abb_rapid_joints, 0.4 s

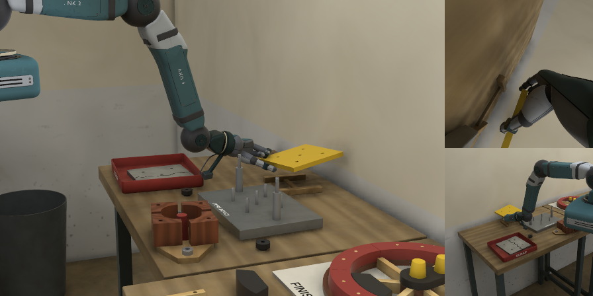R joints 11 84 79 -57 -76, 737 -166 912, 59 -71 -37, 77 63 2, 57, tips 14 -2 125, 15 95 126, 7 44 74. Torso joints 848. Base. Camera -366 -1350 1361, 60 76 -24, 79 -62 0
MoveAbsJ [11.4,83.9,79.4,-56.9,-75.5], vmax, fine, tool0;
g_MoveTo 56.5;
Set_thumb [14.4,-2.1,124.7];
Set_index [14.5,95.1,125.6];
Set_middle [6.5,43.6,74.3];
Set_torso [847.8];
Set_base [0.0,0.0,0.0];

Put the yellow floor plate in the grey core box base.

MoveAbsJ [11.3,79.1,85.8,-58.6,-75.6], vmax, fine, tool0;
g_MoveTo 54.1;
Set_thumb [14.4,-1.1,124.7];
Set_index [15.1,92.2,125.5];
Set_middle [6.5,43.6,71.8];
